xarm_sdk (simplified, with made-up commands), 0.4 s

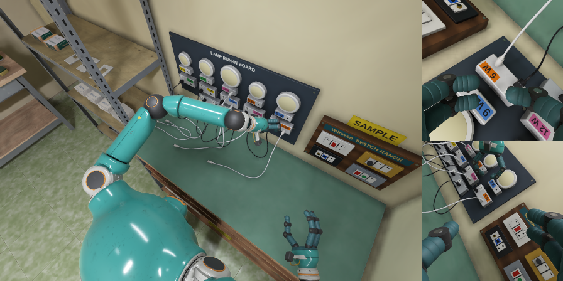R 380 -367 259, 80 60 7, 27 -46 85, 79, tips 0 -48 146, 12 47 147, -12 48 147. L 643 -120 286, 66 -38 -65, -25 70 -66, 26, tips 0 22 129, 12 -21 131, -12 -21 131. Base. Camera 93 -286 1024, 40 39 -83, 61 -79 -7
right.set_servo_cartesian([380.5, -366.9, 258.9, 85.2, -31.5, 129.3])
right.set_gripper_position(532)
right.move_thumb(0.0, -48.4, 145.8)
right.move_index(11.5, 47.5, 146.8)
right.move_middle(-11.5, 47.8, 146.5)
left.set_servo_cartesian([643.2, -120.0, 285.7, -134.5, 21.4, -139.8])
left.set_gripper_position(176)
left.move_thumb(0.0, 22.1, 129.4)
left.move_index(11.5, -20.9, 130.6)
left.move_middle(-11.5, -21.2, 130.9)
base.move(0.0, 0.0, 0.0)

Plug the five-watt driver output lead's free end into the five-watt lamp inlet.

right.set_servo_cartesian([380.6, -367.0, 258.9, 85.3, -31.5, 129.2])
right.set_gripper_position(536)
right.move_thumb(0.0, -48.2, 145.7)
right.move_index(11.5, 47.6, 146.5)
right.move_middle(-11.5, 47.4, 146.4)
left.set_servo_cartesian([627.2, -115.4, 304.6, -134.8, 21.3, -139.9])
left.set_gripper_position(177)
left.move_thumb(0.0, 22.0, 129.5)
left.move_index(11.5, -21.0, 130.5)
left.move_middle(-11.5, -21.4, 130.8)
